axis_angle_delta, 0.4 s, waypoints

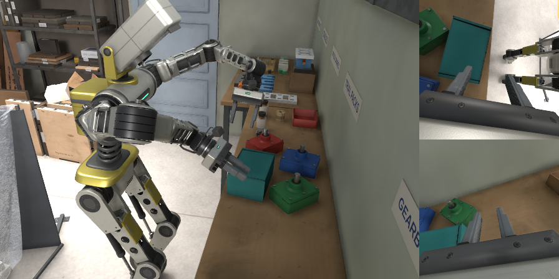R 488 -192 176, 87 -14 -47, -17 -99 0, 30. L 451 90 210, -14 -48 -86, -99 16 7, 66. Base. Camera 529 -995 718, -16 87 -47, 98 19 1

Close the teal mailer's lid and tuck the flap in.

done
